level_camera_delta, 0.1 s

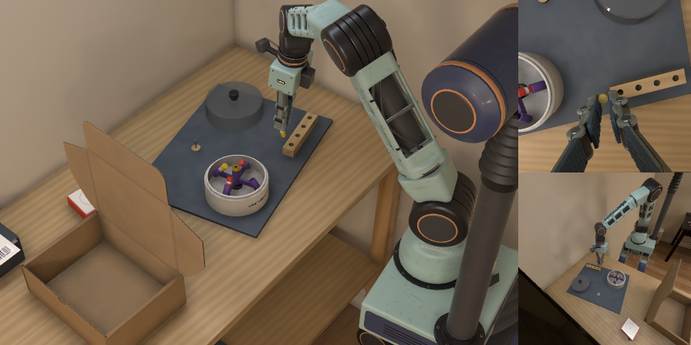R 39 1291 1454, -10 99 6, 45 -1 90, 12. Base. Camera 1418, -1 71 71, 100 1 0

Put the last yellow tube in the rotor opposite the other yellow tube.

R468488457493500487497
